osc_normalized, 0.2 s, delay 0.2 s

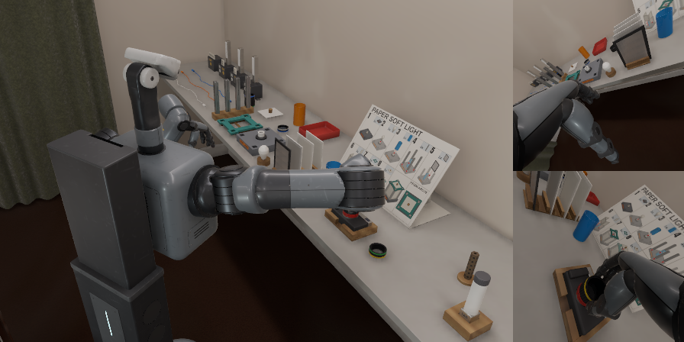R 557 -348 82, -1 -1 -100, 99 17 -1, 44, tips 16 16 123, 26 77 125, 6 75 124, -14 42 57. L 456 207 170, 0 0 -100, -100 0 0, 96, tips 17 13 122, 29 -106 123, 6 -107 125, -18 -107 121. Base. Camera -592 -727 902, 72 47 -51, 55 -84 0

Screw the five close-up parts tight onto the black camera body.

[-0.001, 0.006, -0.002, 0.010, -0.004, -0.621, 0.40, 0.000, 0.000, 0.000, 0.000, 0.000, 0.000, 0.000, 0.000, 0.000, 0.000, 0.000, 0.000, 0.000, 0.000, 0.000, 0.000, 0.000, 0.000, -1.00, 0.000, 0.000, 0.000, 0.000, 0.000, 0.000, 0.000, 0.000, 0.000, 0.000, 0.000, 0.000, 0.000, 0.000, 0.000]
